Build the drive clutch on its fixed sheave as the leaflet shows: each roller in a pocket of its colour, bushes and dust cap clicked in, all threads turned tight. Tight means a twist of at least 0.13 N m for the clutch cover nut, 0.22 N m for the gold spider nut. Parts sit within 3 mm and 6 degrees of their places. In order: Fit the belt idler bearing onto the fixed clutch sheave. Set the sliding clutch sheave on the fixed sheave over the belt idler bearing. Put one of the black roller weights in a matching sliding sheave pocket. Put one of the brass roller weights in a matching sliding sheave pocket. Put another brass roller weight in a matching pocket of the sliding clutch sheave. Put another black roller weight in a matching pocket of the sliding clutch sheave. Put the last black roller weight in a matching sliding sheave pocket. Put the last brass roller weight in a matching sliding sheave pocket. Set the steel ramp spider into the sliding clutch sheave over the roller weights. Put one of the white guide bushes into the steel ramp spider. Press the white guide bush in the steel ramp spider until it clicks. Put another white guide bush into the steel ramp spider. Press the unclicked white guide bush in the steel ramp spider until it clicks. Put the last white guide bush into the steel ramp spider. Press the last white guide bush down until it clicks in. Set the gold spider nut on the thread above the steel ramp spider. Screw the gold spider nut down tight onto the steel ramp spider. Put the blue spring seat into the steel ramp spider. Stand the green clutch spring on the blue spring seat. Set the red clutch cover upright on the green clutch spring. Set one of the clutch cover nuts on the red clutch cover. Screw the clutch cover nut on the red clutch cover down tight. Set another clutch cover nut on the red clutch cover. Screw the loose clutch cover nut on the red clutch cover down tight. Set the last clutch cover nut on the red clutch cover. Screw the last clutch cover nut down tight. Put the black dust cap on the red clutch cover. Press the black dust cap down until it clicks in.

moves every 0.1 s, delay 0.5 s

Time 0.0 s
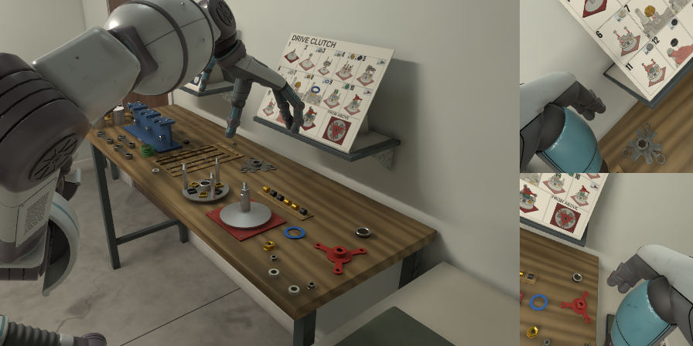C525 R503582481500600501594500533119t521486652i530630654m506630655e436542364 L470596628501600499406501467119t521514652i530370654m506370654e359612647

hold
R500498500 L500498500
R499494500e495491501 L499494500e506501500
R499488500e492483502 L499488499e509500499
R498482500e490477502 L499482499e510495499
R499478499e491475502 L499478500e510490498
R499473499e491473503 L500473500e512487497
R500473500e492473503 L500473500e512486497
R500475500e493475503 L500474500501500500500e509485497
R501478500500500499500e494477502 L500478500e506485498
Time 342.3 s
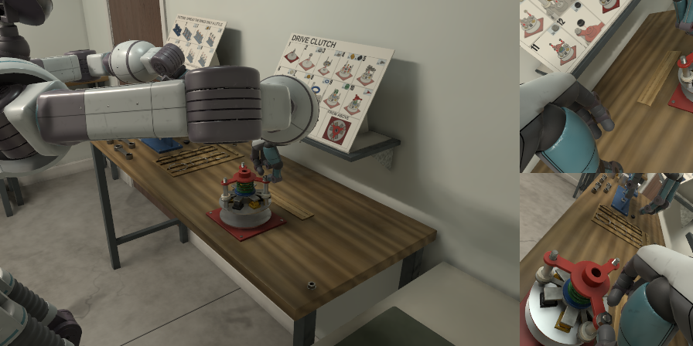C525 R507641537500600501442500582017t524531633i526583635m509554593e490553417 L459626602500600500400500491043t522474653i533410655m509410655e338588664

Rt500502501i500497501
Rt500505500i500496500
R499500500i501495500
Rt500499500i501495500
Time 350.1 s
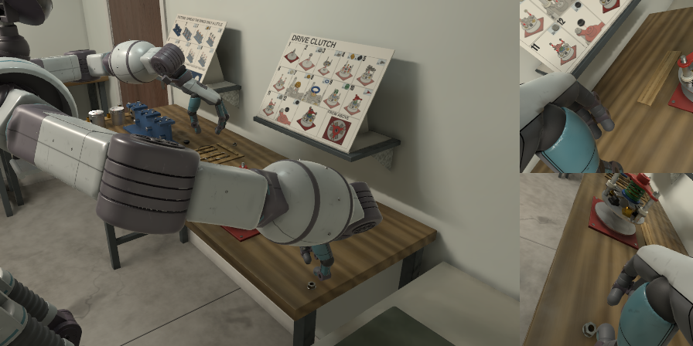C525 R535665464500600500466500594016t524533634i526584635m509554593e466567379 L459626602500600500400500491043t522474653i533410655m509410655e338587664

R500527500
R500524500
R499519499
R500510500
hold
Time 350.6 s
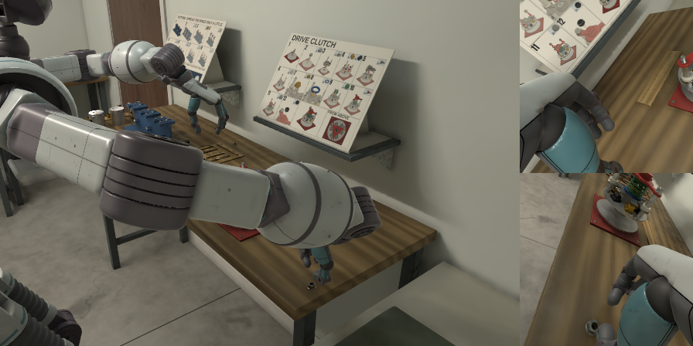C525 R535670464500600500467500594016t524533634i526584635m509554593e468566381 L459626602500600500400500491043t522474653i533410655m509410655e338587664

Ri500500501
hold
hold
Rt500503500i500497501
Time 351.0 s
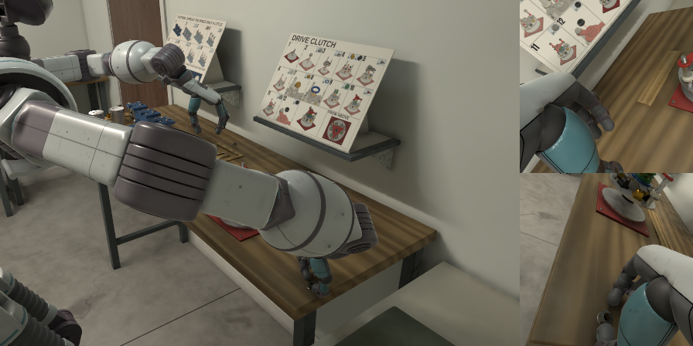C525 R535678464500600499467501594015t524533634i526583635m509554593e471565384 L459626602500600500400500491043t522474653i533410655m509410655e338587664

Rt500505500i500496501
R500501499i500496501
Ri501496501
Ri501496501
Rt500501499i501495500
Rt500502499i500495500
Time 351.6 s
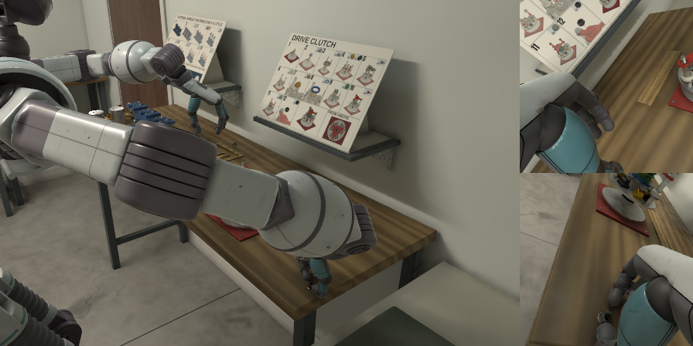C525 R535678464500600499467501594012t524536634i526581635m509554593e471565384 L459626602500600500400500491043t522474653i533410655m509410655e338587664

R500500499t500503500i500495501
Rt500499500i499500500
R500501499t500501499i500499499m500500498
Rt500503498i500498498m500499496
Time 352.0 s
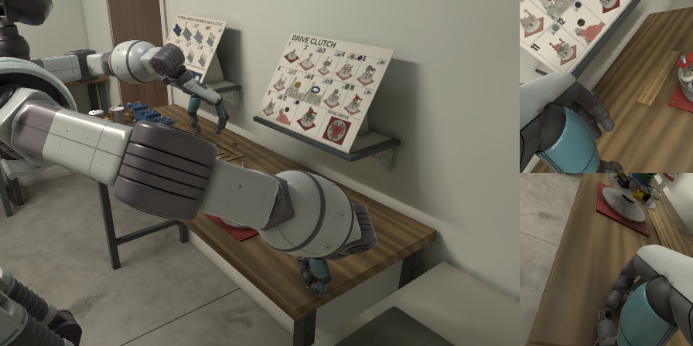C525 R535678464500600499467501594007t524538634i527576635m509554593e471565384 L459626602500600500400500491043t522474653i533410655m509410655e338587664

hold
Rt501504499i501496499m500500496
Rm500500496
Rm500500496
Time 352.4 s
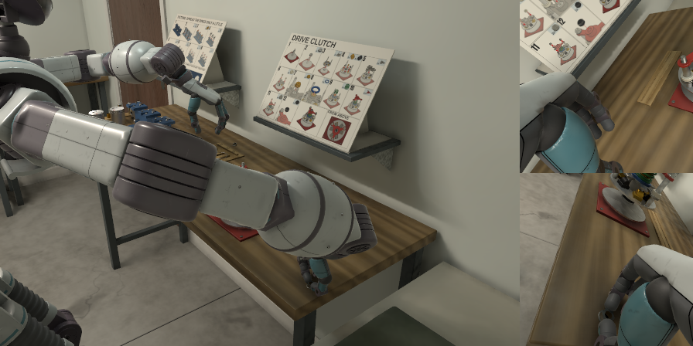C525 R535678464500600499467501594005t524539634i527574635m509554593e471565384 L459626602500600500400500491043t522474653i533410655m509410655e338587664

Rm500500496
Rm500500496
hold
Rm500500496
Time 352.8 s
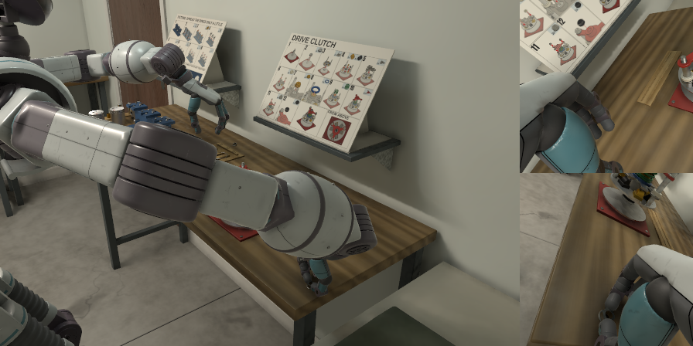C525 R535678463500600499467501594004t524539633i527574635m509554588e471565384 L459626602500600500400500491043t522474653i533410655m509410655e338587664

R500499500
R500497500
R500491501m500502498
R500485501
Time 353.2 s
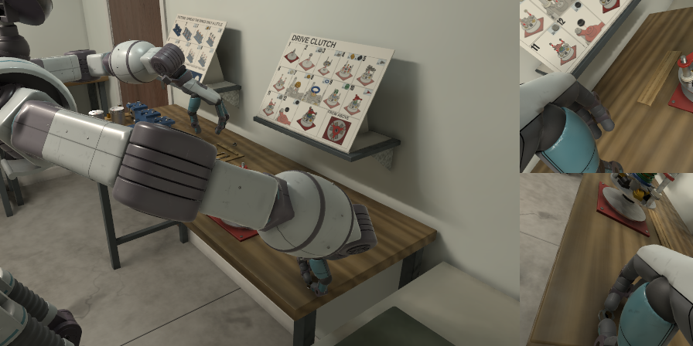C525 R535678464500600499467501594004t524539633i527573635m509554583e471565384 L459626602500600500400500491043t522474653i533410655m509410655e338587664

R495479507500496500500
R487475516500490500500
R480474525500485500500
R476474529500483501500
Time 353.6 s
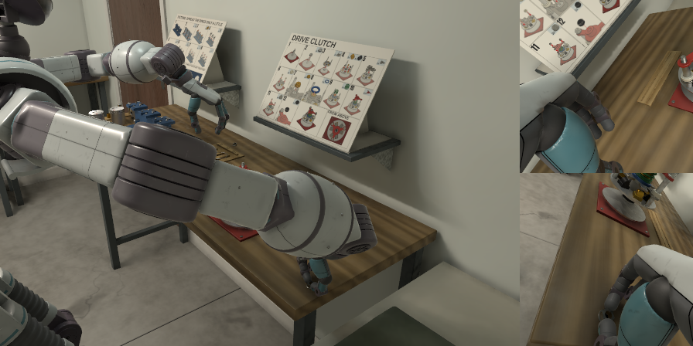C525 R535677464500600499467501594004t524539633i527573635m509554580e470565383 L459626602500600500400500491043t522474653i533410655m509410655e338587664

R474475531500482501500
R474476531500481501500
R474476531500481501500
R474475531500481501500
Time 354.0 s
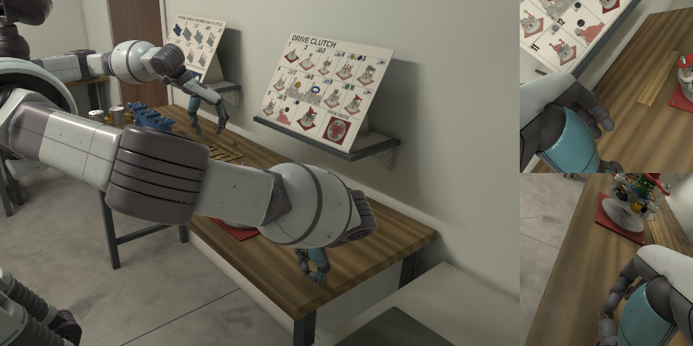C525 R531668468501600500459501591005t524539633i527573635m509556578e470564382 L459626602500600500400500491043t522474653i533410655m509410655e338587664

R474475532500481501500
R474476532500481501500
R474476531500482501500
R474476531500482501500
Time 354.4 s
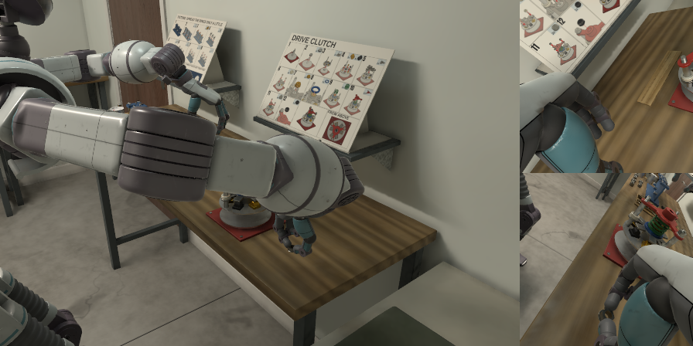C525 R521658480501600500437501578005t525539633i527573635m509556578e474557389 L459626602500600500400500491043t522474653i533410655m509410655e338587664

R474478531500481501500
R473481532500481501500
R473484534500482501500e512477536
R472487535500482500500
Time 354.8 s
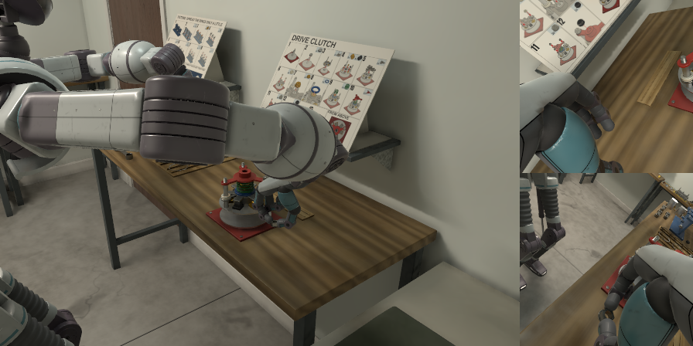C525 R509647495500600500417501556005t524539633i527573635m509556578e479548398 L459626602500600500400500491043t522474653i533410655m509410655e338587664

R471491536500481500500
R470495537500481501500
R471498538501482501500
R472501537501483501500
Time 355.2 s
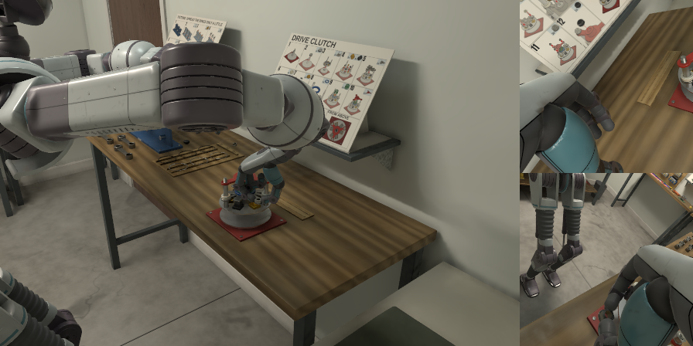C525 R497639508500600500405500532005t525539633i527573635m509556578e484540411 L459626602500600500400500491043t522474653i533410655m509410655e338587664

R477501531500485501500e511504535
R482501523500489500500e509509526
R490501513501494500500e505507513
Re501500506
